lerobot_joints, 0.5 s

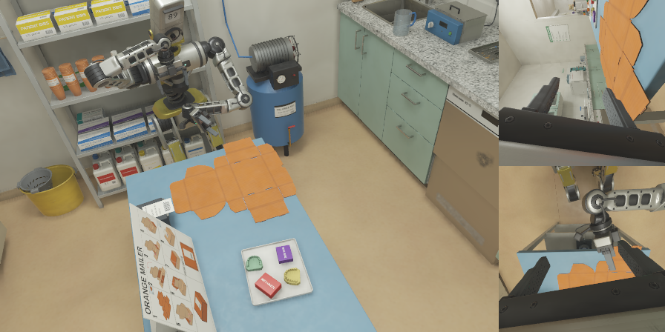R joints 126 33 -83 120 130 -97 91, 266 -85 299, 0 0 -100, 0 100 0, 110. L joints 40 9 -91 113 -53 -109 152, 410 -2 113, 99 16 0, -5 29 -95, 70. Torso joints 400. Base. Camera 1831 -470 1165, -69 30 -66, 49 86 -11
{"right_j1.pos": 126.4, "right_j2.pos": 33.5, "right_j3.pos": -82.5, "right_j4.pos": 120.1, "right_j5.pos": 130.4, "right_j6.pos": -97.0, "right_j7.pos": 91.3, "right_grip.pos": 100, "left_j1.pos": 40.2, "left_j2.pos": 8.8, "left_j3.pos": -90.9, "left_j4.pos": 113.3, "left_j5.pos": -52.7, "left_j6.pos": -109.1, "left_j7.pos": 151.7, "left_grip.pos": 63, "t1.pos": 399.6, "forward.pos": 0.0, "left.pos": 0.0, "turn_left.pos": 0.0}

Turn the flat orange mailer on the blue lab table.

{"right_j1.pos": 126.3, "right_j2.pos": 33.5, "right_j3.pos": -82.5, "right_j4.pos": 120.1, "right_j5.pos": 130.4, "right_j6.pos": -97.0, "right_j7.pos": 91.3, "right_grip.pos": 100, "left_j1.pos": 24.1, "left_j2.pos": 9.4, "left_j3.pos": -80.6, "left_j4.pos": 112.5, "left_j5.pos": -66.0, "left_j6.pos": -98.3, "left_j7.pos": 88.7, "left_grip.pos": 41, "t1.pos": 399.6, "forward.pos": 0.0, "left.pos": 0.0, "turn_left.pos": 0.0}
